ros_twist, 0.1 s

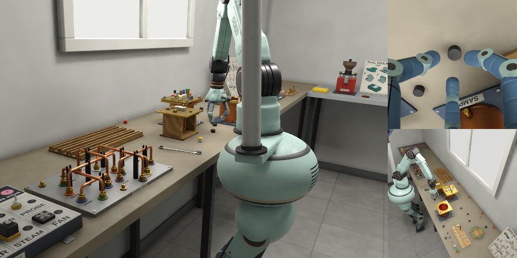R 264 -298 909, -1 0 -100, 86 51 0, 34, tips 0 -25 147, 22 12 146, -22 13 146. Base. Camera -363 1100 1306, 45 -85 -28, -88 -48 5

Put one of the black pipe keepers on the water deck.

twist: {linear: {x: 0.011, y: 0.000, z: -0.045}, angular: {x: 0.00, y: 0.00, z: 0.00}}
gripper: {position: 0.034}
thumb: {thumb_x: 0.000, thumb_y: 0.000, thumb_z: 0.000}
index: {index_x: 0.000, index_y: 0.000, index_z: 0.000}
middle: {middle_x: 0.000, middle_y: 0.000, middle_z: 0.000}
cmd_vel: {linear: {x: 0.000, y: 0.000}, angular: {z: 0.00}}
